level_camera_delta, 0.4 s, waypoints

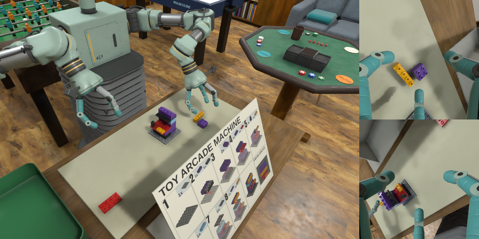R -202 470 501, 50 82 -28, -71 58 40, 87, tips 0 -52 147, 45 25 146, -44 25 147. L 134 570 688, 46 82 -35, 65 -57 -49, 88, tips 0 52 147, 45 -26 147, -45 -26 147. Base. Camera 656, 3 69 72, 100 -5 0

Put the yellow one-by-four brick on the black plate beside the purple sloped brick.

R500500500500500500501t500500500i500500500m500501500 L489544487500501500491t500495500i495503500m504502500 B500500500
